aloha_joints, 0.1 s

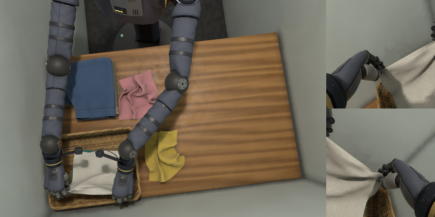R joints 68 5 -24 35 26 -31 -1, 874 -152 165, 52 11 -85, 83 14 53, 0, tips 16 49 121, 24 65 127, 2 62 128, -13 53 122, -27 53 109. L joints 76 5 -63 40 19 -39 53, 856 61 180, 50 -9 -86, -87 -3 -50, 0, tips 13 -49 120, 23 -57 125, 2 -60 126, -12 -52 121, -27 -54 109. Torso joints 642. Base. Camera 583 206 1169, -9 -1 -100, -14 99 0
[1.335, 0.083, -1.098, 0.707, 0.326, -0.688, 0.925, 0.00, 0.013, -0.049, 0.120, 0.023, -0.057, 0.125, 0.002, -0.060, 0.126, -0.012, -0.052, 0.121, -0.027, -0.054, 0.109, 1.190, 0.089, -0.423, 0.619, 0.461, -0.547, -0.016, 0.00, 0.016, 0.049, 0.121, 0.024, 0.065, 0.127, 0.002, 0.062, 0.128, -0.013, 0.053, 0.122, -0.027, 0.053, 0.109, 0.642, 0.000, 0.000, 0.000]

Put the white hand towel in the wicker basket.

[1.328, 0.046, -1.102, 0.610, 0.269, -0.595, 0.954, 0.00, 0.020, -0.079, 0.100, 0.020, -0.033, 0.114, 0.004, -0.045, 0.119, -0.012, -0.052, 0.121, -0.027, -0.054, 0.109, 1.205, 0.065, -0.421, 0.523, 0.481, -0.430, -0.052, 0.00, 0.021, 0.080, 0.100, 0.019, 0.034, 0.113, 0.005, 0.044, 0.118, -0.012, 0.052, 0.122, -0.027, 0.053, 0.109, 0.642, 0.000, 0.000, 0.000]
